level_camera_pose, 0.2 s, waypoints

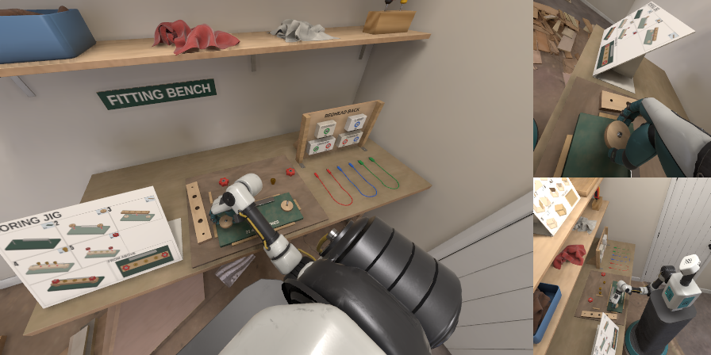R -163 626 362, 0 100 0, -100 0 4, 46, tips 15 14 125, 24 75 125, 5 75 125, -10 43 55, -22 42 51. Base. Head -42 46. Camera 699, 0 72 69, 100 0 0
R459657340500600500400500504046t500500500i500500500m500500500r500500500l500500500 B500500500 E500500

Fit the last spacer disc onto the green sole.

R459658340500600500400500504032t503537490i498481496m500481493l501499501
